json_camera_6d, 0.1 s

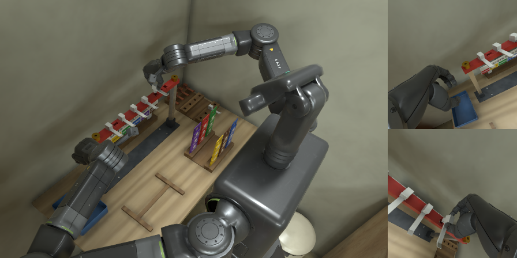R -151 -171 1181, 1 54 84, -81 -49 32, 8, tips 15 31 124, 15 62 125, 7 45 63, -10 42 56, -22 42 51. L -306 94 951, -12 48 87, 78 59 -21, 31, tips 15 -23 125, 24 -70 125, 6 -70 125, -10 -40 66, -22 -39 59. Base. Camera 1127, 11 -66 -74
{"right": {"position": [-0.151, -0.171, 1.181], "rotation": [-0.590, 0.681, -0.433, -0.807, -0.493, 0.324], "gripper": 0.008, "thumb": [0.015, 0.031, 0.124], "index": [0.015, 0.062, 0.125], "middle": [0.007, 0.045, 0.063], "ring": [-0.010, 0.042, 0.056], "little": [-0.022, 0.042, 0.051]}, "left": {"position": [-0.306, 0.094, 0.951], "rotation": [0.610, -0.656, 0.444, 0.783, 0.585, -0.211], "gripper": 0.031, "thumb": [0.015, -0.023, 0.125], "index": [0.024, -0.070, 0.125], "middle": [0.006, -0.070, 0.125], "ring": [-0.010, -0.040, 0.066], "little": [-0.022, -0.039, 0.059]}, "base": [0.000, 0.000, 0.000]}

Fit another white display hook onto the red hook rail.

{"right": {"position": [-0.152, -0.169, 1.184], "rotation": [-0.595, 0.677, -0.433, -0.803, -0.492, 0.336], "gripper": 0.000, "thumb": [0.017, 0.050, 0.118], "index": [0.018, 0.044, 0.118], "middle": [0.007, 0.045, 0.063], "ring": [-0.010, 0.041, 0.057], "little": [-0.021, 0.041, 0.051]}, "left": {"position": [-0.306, 0.094, 0.951], "rotation": [0.610, -0.656, 0.445, 0.783, 0.585, -0.211], "gripper": 0.031, "thumb": [0.015, -0.024, 0.125], "index": [0.024, -0.070, 0.125], "middle": [0.006, -0.070, 0.125], "ring": [-0.010, -0.040, 0.066], "little": [-0.021, -0.039, 0.059]}, "base": [0.000, 0.000, 0.000]}
